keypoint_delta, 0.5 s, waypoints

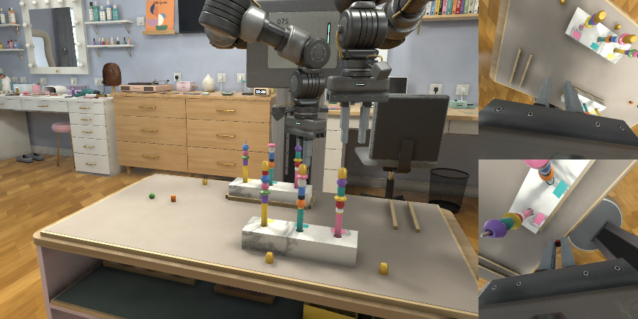R 176 251 944, 0 100 0, -55 0 84, 12. L 233 139 718, 0 100 0, -100 0 8, 24. Base. Camera 355, 0 25 97, 100 0 0

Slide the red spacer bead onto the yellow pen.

R388401483505499511496499490 L500500500500500500500500500 B500500500
